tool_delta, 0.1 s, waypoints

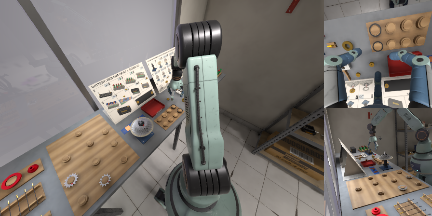R 91 550 608, 0 100 -1, -99 0 -16, 68, tips 0 -50 147, 32 19 140, -33 19 140. Base. Camera 673, 0 74 67, 100 0 0

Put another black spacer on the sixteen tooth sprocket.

R499500550499500475481t500518487i495497493m505496492 B500500500
